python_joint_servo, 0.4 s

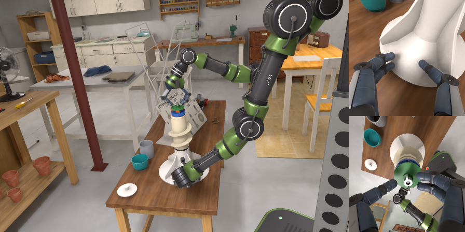R joints -40 37 79 10 -77 166, 568 210 377, 0 0 -100, -57 -82 -1, 36, tips 0 -27 130, 12 26 131, -12 26 130. L joints 36 12 43 55 -88 -11, 505 297 32, 69 -35 -64, -45 -89 0, 50, tips 0 34 145, 12 -33 146, -12 -33 146. Torso joints 678. Base. Camera -210 1121 852, 60 -69 -41, -77 -62 -10
right.servo_j([-0.693, 0.647, 1.378, 0.181, -1.343, 2.889])
right.gripper.move(0.036)
right.move_thumb(0.000, -0.027, 0.130)
right.move_index(0.012, 0.026, 0.131)
right.move_middle(-0.012, 0.026, 0.130)
left.servo_j([0.621, 0.204, 0.758, 0.967, -1.533, -0.199])
left.gripper.move(0.050)
left.move_thumb(0.000, 0.034, 0.145)
left.move_index(0.012, -0.033, 0.146)
left.move_middle(-0.012, -0.033, 0.146)
torso.move(0.678)
base.move(0.000, 0.000, 0.000)

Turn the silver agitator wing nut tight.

right.servo_j([-0.683, 0.633, 1.437, 0.208, -1.397, 2.858])
right.move_thumb(0.000, -0.027, 0.129)
right.move_index(0.012, 0.026, 0.130)
left.servo_j([0.612, 0.201, 0.752, 0.959, -1.505, -0.203])
left.move_thumb(0.000, 0.035, 0.147)
